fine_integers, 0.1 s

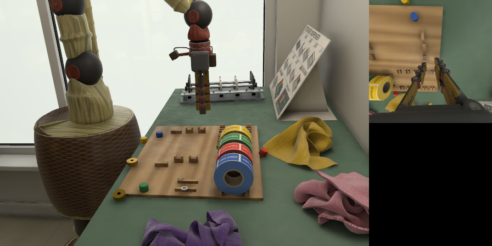R 469 -66 91, 0 0 -100, -14 99 1, 24. Camera 690 -1101 450, -25 90 -36, 97 24 -7
46889,-6614,9104,2241,-31316,-78,2447

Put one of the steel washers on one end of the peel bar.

47401,-12372,8957,2104,-31329,47,2448
